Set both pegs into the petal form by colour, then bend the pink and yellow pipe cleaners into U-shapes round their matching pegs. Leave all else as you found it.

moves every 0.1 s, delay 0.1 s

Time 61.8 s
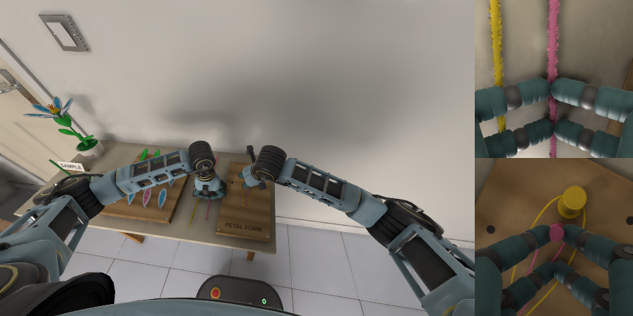C548 R514628335487591539595500532005t518492630i519513631m481505630r481495630e589592280 L477640326500600501600500496000t519506609i519490609m481492609r481508609e408588294 E507548

hold
hold
Rt500511495i500480490m500483490r500517490 L500497499
Rt501500500i500499500m500499500r500499500 L500493499
Rt500498500i500502500m500502500r500498500 L500488499502500500500
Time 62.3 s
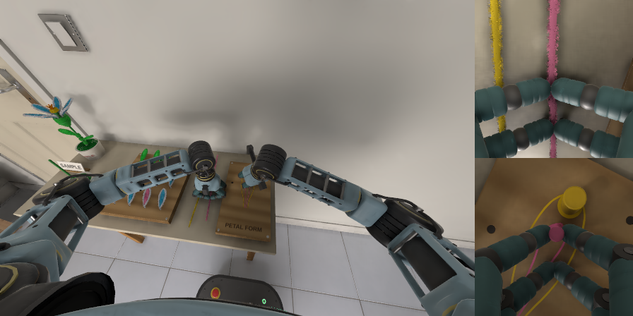C548 R514627335487591539595500532006t519491630i519514631m481505630r481494630e589591280 L477640326500600500600500496000t519506609i519490609m481492609r481508609e408588293 E507548

R500499499t500496500i500504500m500504500r500496500 L500484499504500500500
R500493500t500489500i500510500m500513500r500489500 L500481500506500500500
R501483500t500475500i500524499m500525500r500476501 L501479500508500500500
R504469499501500500500t500475501i500524500m500528501r500472501e501492505 L501476500510501500500
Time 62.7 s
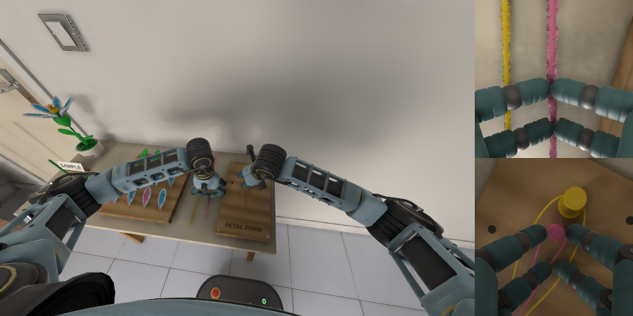C549 R514626335487591539595500532027t519480631i519523631m481516631r481484631e589591280 L477635326500600506600500496000t519506609i519490609m481492609r481508609e407586294 E507548

R511460498502500500500i500515500e507489503 L502474500512503499500
R528461495504500501500m500512500e523489493 L504475502511507499500
R546469493506499502500e541490479 L506479503509510499500
R560477491508499503500 L508484504506514500500
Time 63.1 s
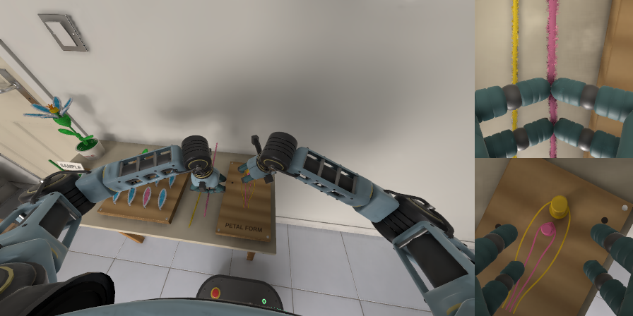C548 R521614334486590542595500533060t519462631i519538631m481537631r481463631e595588279 L478627327502598518600499490000t519506609i519490609m481492609r481508609e406583294 E507548

R567481491509499503500 L509489504504516500500
R569483490509499503500 L509492505502517500500
R569484490509499503500m500501500 L509494505502518499500
R567485490509500502500 L510495506501521499500
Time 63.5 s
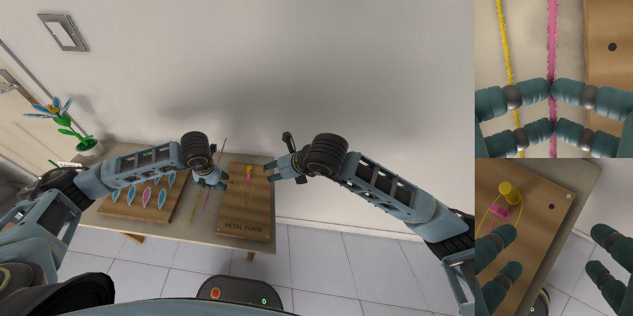C548 R542608332481584550594501534060t519462631i519538631m481537631r481463631e613583263 L481624329506598520596500473000t519506609i519490609m481492609r481508609e406582295 E507548

R562485491508500502500 L512495506501523499500
R550488493507500502500 L513495506501525500500
R537491495 L512495506501526500500
R522494496503500501500 L512496506501526500500
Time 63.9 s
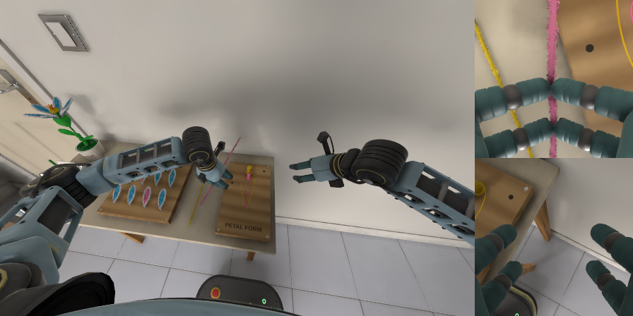C548 R559604330479580557594500534060t519462631i519538631m481538631r481463631e624573246 L485622331511598519586500448000t519506609i519490609m481492609r481508609e407581297 E507548

L512496507500526500500
L513497508500526500500
L514497509500526500500
L515498510500526500500
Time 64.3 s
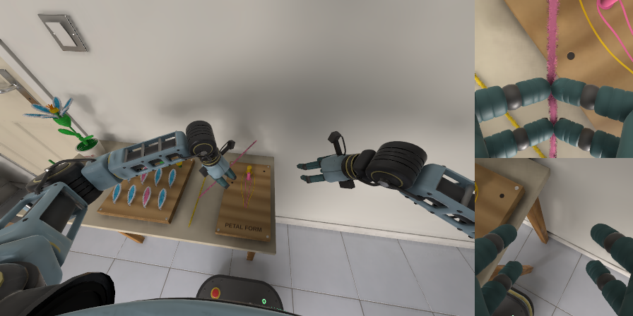C548 R562603329479579558594500534060t519462631i519538631m481538631r481463631e626571242 L489621334516598515567500426000t519506609i519490609m481492609r481508609e410580299 E507548

L516499510500526501500
L516501511500526502500
L517502512500526502500
L517502512499526502500
